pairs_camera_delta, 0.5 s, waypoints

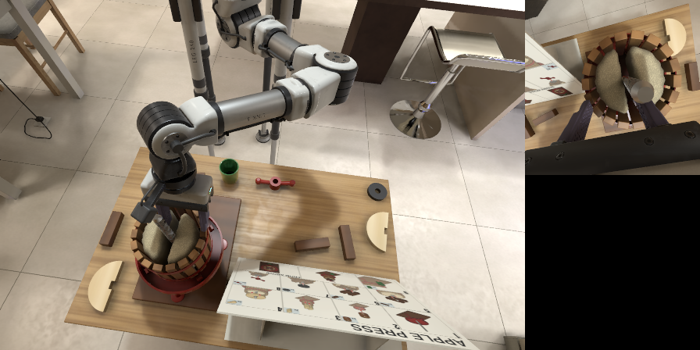R -153 93 554, -7 70 71, -99 -14 3, 64. Base. Camera 1504, 4 -50 -86

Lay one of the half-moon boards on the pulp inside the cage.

position x=+10 y=-1 z=-4 rotation rx=+0.6 ry=-0.1 rz=+0.1 grip=+36 | base forward=+0 left=+0 turn_left=+0.0
